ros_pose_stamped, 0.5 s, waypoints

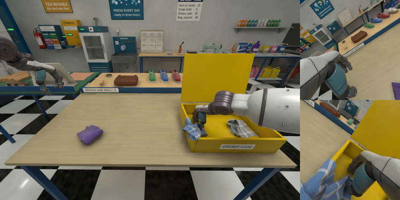R 769 -299 33, -1 -1 -100, 100 0 -1, 44, tips 21 25 154, 33 90 155, 9 90 155. L 800 520 255, 0 0 -100, -100 0 0, 60, tips 21 -18 153, 34 -98 154, 9 -99 154. Base. Head 0 32. Camera 245 0 524, 85 0 -52, 0 -100 0
right_pose: {position: {x: 0.7690, y: -0.2993, z: 0.0328}, orientation: {x: -0.705, y: -0.709, z: 0.007, w: 0.001}}
right_gripper: {position: 0.0442}
right_thumb: {thumb_x: 0.0213, thumb_y: 0.0255, thumb_z: 0.1536}
right_index: {index_x: 0.0335, index_y: 0.0897, index_z: 0.1549}
right_middle: {middle_x: 0.0088, middle_y: 0.0905, middle_z: 0.1546}
left_pose: {position: {x: 0.8003, y: 0.5205, z: 0.2553}, orientation: {x: -0.707, y: 0.707, z: -0.002, w: 0.000}}
left_gripper: {position: 0.0602}
left_thumb: {thumb_x: 0.0213, thumb_y: -0.0179, thumb_z: 0.1528}
left_index: {index_x: 0.0341, index_y: -0.0983, index_z: 0.1544}
left_middle: {middle_x: 0.0090, middle_y: -0.0987, middle_z: 0.1541}
base: {forward: 0.0000, left: 0.0000, turn_left: 0.000}
head: {pan: -0.001, tilt: 0.550}

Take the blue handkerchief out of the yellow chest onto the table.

right_pose: {position: {x: 0.7682, y: -0.2993, z: 0.0258}, orientation: {x: -0.706, y: -0.709, z: 0.002, w: -0.004}}
right_gripper: {position: 0.0234}
right_thumb: {thumb_x: 0.0213, thumb_y: 0.0321, thumb_z: 0.1534}
right_index: {index_x: 0.0335, index_y: 0.0845, index_z: 0.1550}
right_middle: {middle_x: 0.0088, middle_y: 0.0845, middle_z: 0.1546}
left_pose: {position: {x: 0.8004, y: 0.5205, z: 0.2544}, orientation: {x: -0.707, y: 0.707, z: -0.001, w: 0.000}}
left_gripper: {position: 0.0605}
left_thumb: {thumb_x: 0.0214, thumb_y: -0.0177, thumb_z: 0.1528}
left_index: {index_x: 0.0340, index_y: -0.0985, index_z: 0.1544}
left_middle: {middle_x: 0.0090, middle_y: -0.0988, middle_z: 0.1540}
base: {forward: 0.0001, left: -0.0001, turn_left: 0.000}
head: {pan: -0.003, tilt: 0.550}
